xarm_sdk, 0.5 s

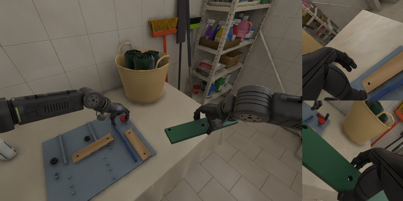R 448 -220 281, 0 0 -100, 96 27 0, 52, tips 13 7 105, 20 72 105, 5 72 106, -9 36 47, -19 35 43. L 581 105 183, -1 1 -100, -55 84 1, 47, tips 13 -9 104, 20 -67 105, 5 -70 105, -9 -34 56, -18 -33 50. Base. Camera 140 -7 661, 77 -6 -63, -7 -100 0
right.set_servo_cartesian([448.2, -220.5, 281.0, -180.0, 0.1, 105.8])
right.set_gripper_position(549)
right.move_thumb(13.3, 7.1, 104.6)
right.move_index(20.3, 71.7, 105.3)
right.move_middle(5.1, 71.7, 105.5)
right.move_ring(-9.0, 36.3, 47.3)
right.move_little(-18.5, 34.7, 42.9)
left.set_servo_cartesian([581.5, 104.6, 183.2, 179.2, -0.4, -146.7])
left.set_gripper_position(499)
left.move_thumb(12.9, -8.5, 104.5)
left.move_index(20.1, -67.2, 105.5)
left.move_middle(5.5, -69.8, 105.3)
left.move_ring(-8.6, -33.5, 55.8)
left.move_little(-18.2, -33.0, 50.0)
base.move(0.0, 0.0, 0.0)

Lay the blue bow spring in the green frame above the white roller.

right.set_servo_cartesian([447.7, -220.5, 282.6, -180.0, 0.1, 105.8])
right.set_gripper_position(396)
right.move_thumb(15.7, 40.2, 97.5)
right.move_index(19.0, 54.4, 103.2)
right.move_middle(4.7, 55.0, 101.9)
right.move_ring(-9.1, 36.5, 47.2)
right.move_little(-18.2, 34.8, 42.8)
left.set_servo_cartesian([590.5, 117.9, 82.3, 179.8, 0.0, -148.2])
left.set_gripper_position(294)
left.move_thumb(12.8, -17.9, 104.5)
left.move_index(20.2, -59.9, 105.5)
left.move_middle(5.5, -58.2, 105.4)
left.move_ring(-8.7, -33.6, 55.8)
left.move_little(-17.9, -32.6, 50.4)
